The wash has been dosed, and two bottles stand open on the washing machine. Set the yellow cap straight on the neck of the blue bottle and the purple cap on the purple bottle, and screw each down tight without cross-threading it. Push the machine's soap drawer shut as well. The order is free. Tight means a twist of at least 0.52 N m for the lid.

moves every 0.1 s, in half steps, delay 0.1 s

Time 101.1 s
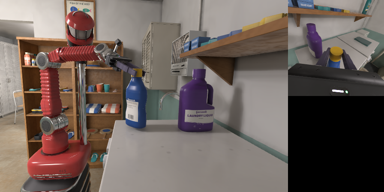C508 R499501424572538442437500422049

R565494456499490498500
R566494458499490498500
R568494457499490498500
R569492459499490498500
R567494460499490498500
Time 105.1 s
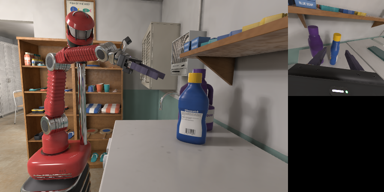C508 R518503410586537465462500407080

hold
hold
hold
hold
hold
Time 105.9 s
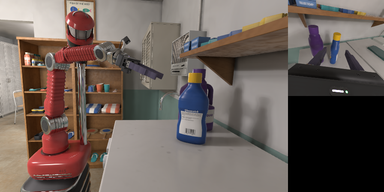C508 R517503410586538465462500407080

done
